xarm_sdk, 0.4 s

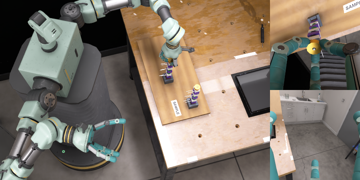R 420 -372 563, 100 3 -7, 0 -94 -35, 142, tips 0 -82 147, 71 41 147, -71 41 147. L 521 180 227, 0 0 -100, 57 -82 0, 20, tips 0 17 145, 18 -9 146, -14 -8 145. Camera 583 -677 1749, -12 40 -91, 97 23 -2
right.set_servo_cartesian([419.9, -372.1, 562.7, -101.7, -69.4, -77.3])
right.set_gripper_position(850)
right.move_thumb(0.0, -81.8, 146.7)
right.move_index(70.7, 40.8, 146.7)
right.move_middle(-70.7, 40.8, 146.7)
left.set_servo_cartesian([521.1, 180.0, 227.5, -179.9, -0.3, 35.0])
left.set_gripper_position(118)
left.move_thumb(0.0, 17.5, 145.1)
left.move_index(17.5, -9.2, 146.4)
left.move_middle(-14.4, -7.5, 145.4)

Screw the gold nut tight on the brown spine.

right.set_servo_cartesian([419.8, -372.0, 562.7, -101.7, -69.4, -77.4])
left.set_servo_cartesian([521.4, 179.6, 228.3, -179.8, -0.3, 23.7])
left.set_gripper_position(31)
left.move_thumb(-1.0, -1.4, 135.1)
left.move_index(-7.0, 11.2, 128.3)
left.move_middle(12.3, -2.1, 129.4)
